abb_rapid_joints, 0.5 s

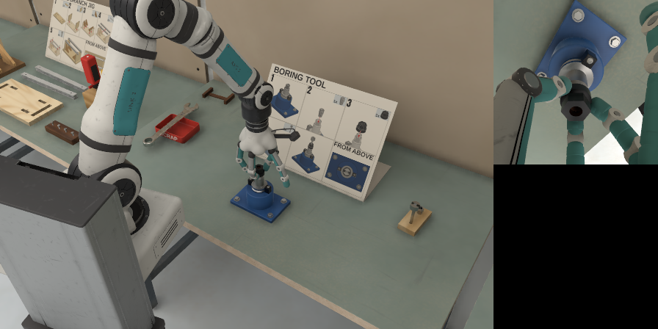R joints 24 22 123 0 35 -169, 456 -176 951, 0 0 -100, -81 58 0, 27, tips 0 -21 146, 89 -29 145, 12 18 147, -13 18 147, -95 -30 143. Torso joints 731. Base. Camera -519 -583 1864, 70 32 -64, 38 -92 -5
MoveAbsJ [24.0,21.8,123.0,0.1,35.2,-168.5], vmax, fine, tool0;
g_MoveTo 26.9;
Set_thumb [0.0,-20.5,146.4];
Set_index [89.2,-29.1,145.2];
Set_middle [12.3,17.7,146.9];
Set_ring [-13.4,17.7,146.6];
Set_little [-94.6,-30.5,143.5];
Set_torso [730.7];
Set_base [0.0,0.0,0.0];

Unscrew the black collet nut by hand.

MoveAbsJ [24.0,21.9,122.7,0.0,35.6,-165.6], vmax, fine, tool0;
g_MoveTo 24.9;
Set_index [88.8,-29.1,145.4];
Set_ring [-13.5,17.8,146.6];
Set_little [-95.6,-30.5,143.5];
Set_base [0.0,0.1,0.0];
